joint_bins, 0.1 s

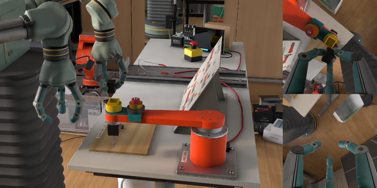R joints 132 72 -121 116 -113 114 -101, 387 -399 272, 0 0 -100, 24 -97 0, 54, tips 0 -35 147, 30 17 146, -31 17 146. L joints 110 -7 -102 80 -101 100 -66, 454 -116 249, 5 6 -100, -48 -87 -8, 29, tips 0 21 146, 20 -11 146, -20 -12 146. Torso joints 368. Base. Camera 712 -1335 723, -12 92 -38, 99 13 -1

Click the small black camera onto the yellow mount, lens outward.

128 128 128 128 128 128 128 97 128 128 128 128 128 128 128 128 128 129 121 124 124 125 129 129 24 128 128 128 128 128 128 128 128 128 128 128 128 128
